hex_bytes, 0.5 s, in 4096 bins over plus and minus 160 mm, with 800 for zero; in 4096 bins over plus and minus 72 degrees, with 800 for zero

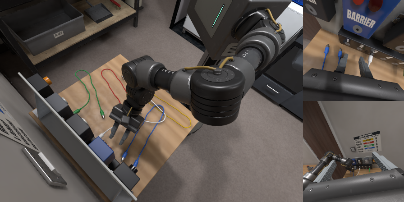R 23 155 672, -36 7 -93, -93 8 37, 110. L -42 622 185, -33 77 -54, -86 0 52, 34. Base. Camera 699, 12 86 49, 99 -14 0

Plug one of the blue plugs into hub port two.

8008008008008008000007B35F28C4865808780B1B800800800
